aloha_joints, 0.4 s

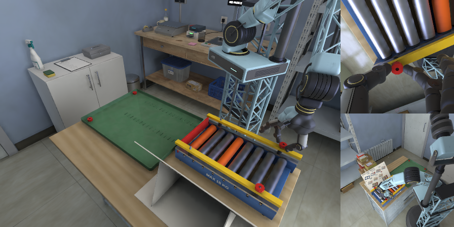R joints -102 44 -35 110 37 43 135, 213 578 134, -3 -8 -100, 0 -100 8, 24, tips 0 -25 176, 30 95 176, 0 23 178, -30 105 172. Torso joints 625. Base. Camera 860 930 715, -30 -74 -60, -93 38 0
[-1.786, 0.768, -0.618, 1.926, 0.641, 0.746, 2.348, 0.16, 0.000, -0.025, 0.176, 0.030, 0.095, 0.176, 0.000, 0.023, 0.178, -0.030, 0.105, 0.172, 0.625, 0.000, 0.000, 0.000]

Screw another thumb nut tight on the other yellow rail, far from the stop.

[-1.784, 0.770, -0.618, 1.927, 0.640, 0.744, 2.347, 0.20, 0.000, -0.029, 0.175, 0.030, 0.094, 0.177, 0.000, 0.026, 0.178, -0.030, 0.104, 0.173, 0.625, 0.000, 0.000, 0.000]
